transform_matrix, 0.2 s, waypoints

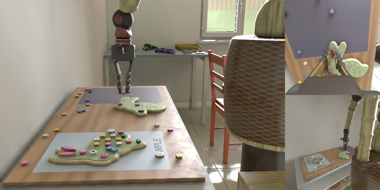R 603 -3 70, 1 0 -100, -95 -30 -1, 12. Base. Camera 118 1092 353, 33 -91 -25, -94 -34 -1
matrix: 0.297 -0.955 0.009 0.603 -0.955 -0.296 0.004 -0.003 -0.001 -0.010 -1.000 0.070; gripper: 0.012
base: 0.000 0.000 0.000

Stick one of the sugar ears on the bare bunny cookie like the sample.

matrix: 0.342 -0.940 0.007 0.597 -0.940 -0.342 0.000 -0.001 0.003 -0.007 -1.000 0.063; gripper: 0.009
base: 0.001 0.000 0.000
